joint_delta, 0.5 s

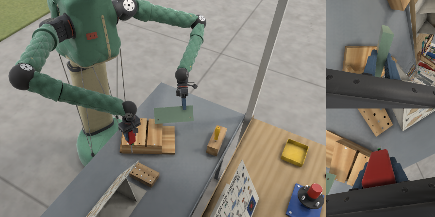R joints 105 36 -125 105 -83 62 59, 757 -155 262, 0 1 -100, 7 -100 -1, 42. L joints 42 66 -67 123 36 -43 -53, 696 273 184, 61 -34 -71, 61 -37 70, 18. Torso joints 851. Base. Camera 1763 -689 1612, -57 42 -71, 58 81 2

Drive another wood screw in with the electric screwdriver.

R466478493415507481560490 L500503502504502503502482 T498 B500500500
